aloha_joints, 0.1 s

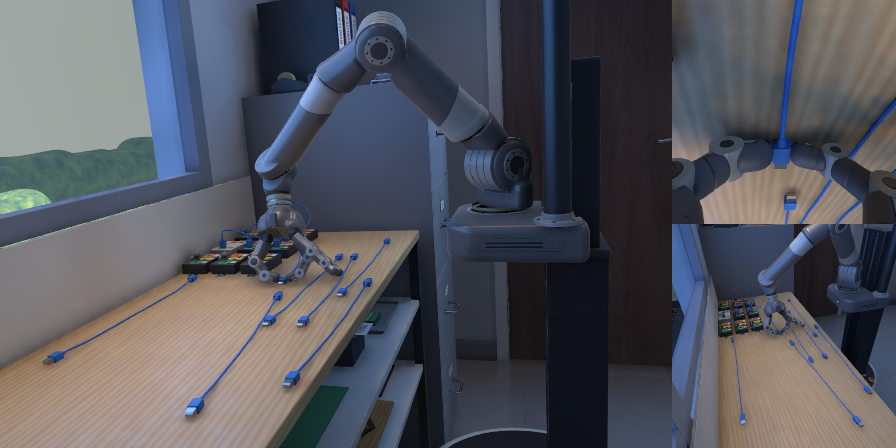R joints -43 40 -42 108 -106 -71 -20, 540 183 6, -11 33 -94, -98 -18 6, 13, tips 0 -21 157, 30 125 157, 0 15 160, -30 124 158. Torso joints 710. Base. Camera -11 1330 378, 33 -92 -19, -94 -32 -9
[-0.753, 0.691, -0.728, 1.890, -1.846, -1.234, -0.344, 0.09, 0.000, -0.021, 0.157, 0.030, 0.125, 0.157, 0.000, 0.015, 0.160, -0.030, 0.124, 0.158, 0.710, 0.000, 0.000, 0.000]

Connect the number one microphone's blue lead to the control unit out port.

[-0.751, 0.695, -0.726, 1.889, -1.846, -1.237, -0.342, 0.00, 0.000, -0.003, 0.146, 0.030, 0.117, 0.164, 0.000, -0.014, 0.139, -0.030, 0.117, 0.163, 0.710, 0.000, 0.000, 0.000]
